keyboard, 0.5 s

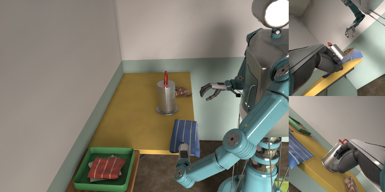R 314 745 1278, -66 75 2, -75 -66 1, 30, tips 15 25 124, 21 69 125, 4 70 125. L 136 857 938, 4 64 77, -4 77 -64, 3, tips 15 -36 125, 21 -53 126, 4 -54 126. Base. Camera 865, -4 48 87, 100 8 0

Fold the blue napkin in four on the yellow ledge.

L> x3 thumb 1 -15 -4 index -1 7 -3 middle 0 4 -3
